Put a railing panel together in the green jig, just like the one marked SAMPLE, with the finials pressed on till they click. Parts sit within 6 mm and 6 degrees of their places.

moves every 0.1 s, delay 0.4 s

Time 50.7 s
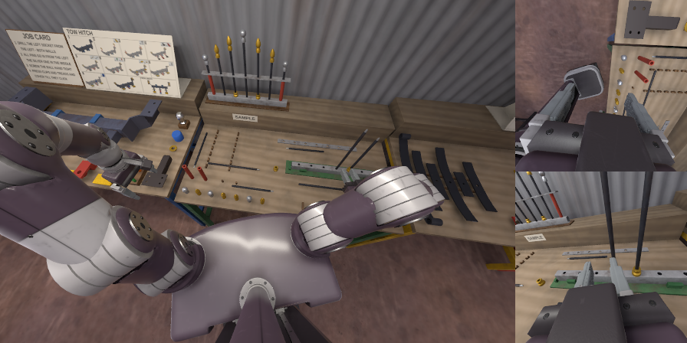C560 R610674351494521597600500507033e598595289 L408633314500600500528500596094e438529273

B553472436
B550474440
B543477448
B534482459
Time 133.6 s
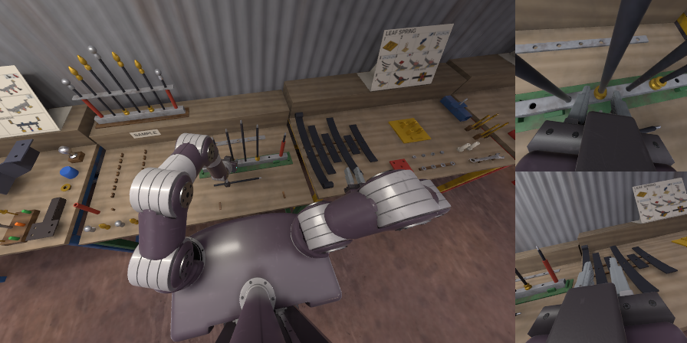C560 R608663346496500600600499504032e600596285 L468700379509570571598505483041e461593320

L470501468492525526500
L471500468492525525500
L470500469491526524500
L469501471490527524497
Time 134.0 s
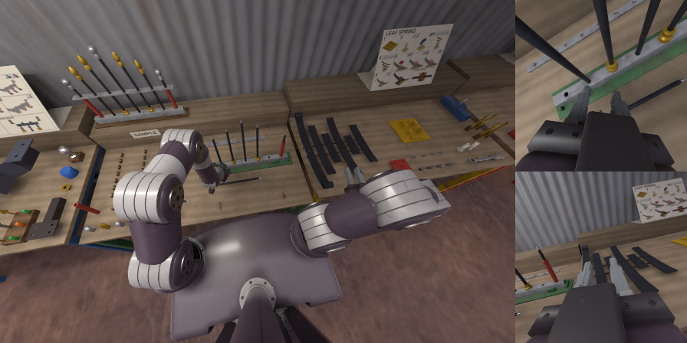C560 R608663346496499600600499504032e600596285 L458698365504576565582535455041e455586318

L469501473490528523500
L468500475489528521500
L468500477488528520500
L467500478487526517500
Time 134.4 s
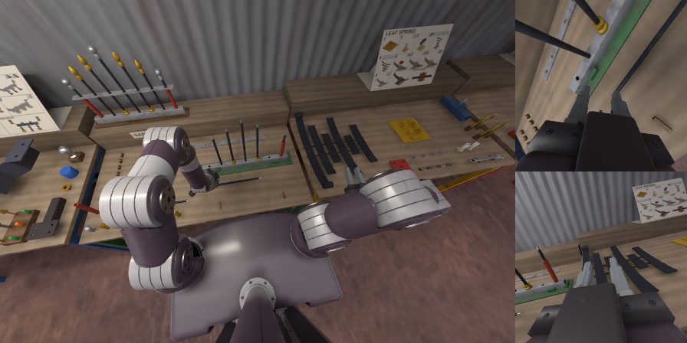C560 R608663346496499600600499504032e600596285 L446698352497583555543551426041e448581315

L460500477486513510500
L451501475485498502500
L443501475485487497500
L437500476484481494500
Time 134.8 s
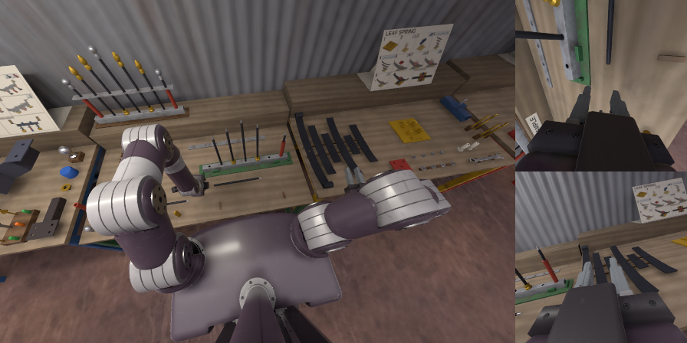C560 R609663346496500600600499504032e600596285 L434699342491589544494544410038e439578313

L437500479484480492500
L441499484485482491500
L451499488489486492500
L464499490492490494500
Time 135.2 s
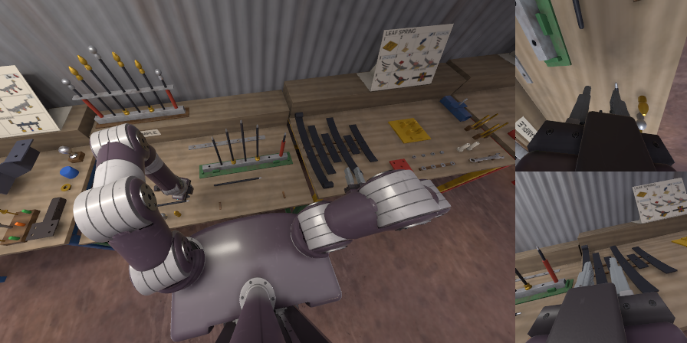C560 R609663346496499600600499504032e600596285 L414699332489596526487524404038e425575309

L481499495
L493499498498498500500
L499499499
hold
